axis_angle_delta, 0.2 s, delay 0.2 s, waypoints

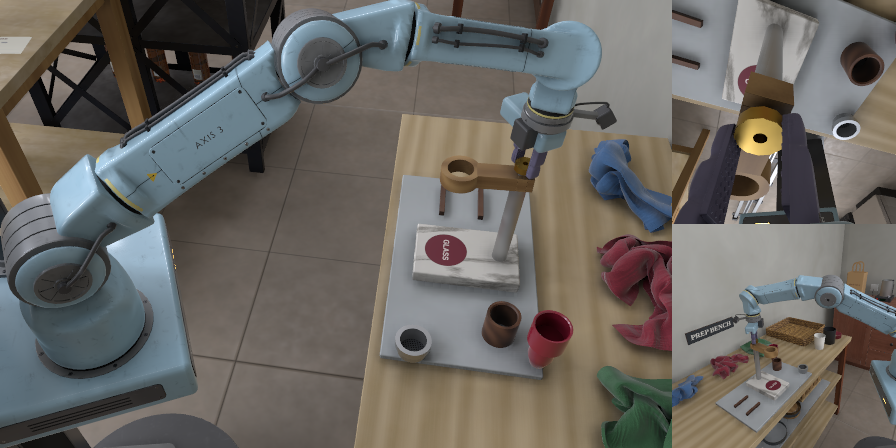R 740 -17 260, 0 0 -100, 8 -100 0, 29. Base. Camera 243 -598 890, 21 65 -73, 95 -31 -1

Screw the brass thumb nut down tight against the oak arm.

position: -0.1 0.0 0.1; rotation: -0.86 0.26 0.45 0.5; gripper: 3.8
base: 0.0 0.0 0.0
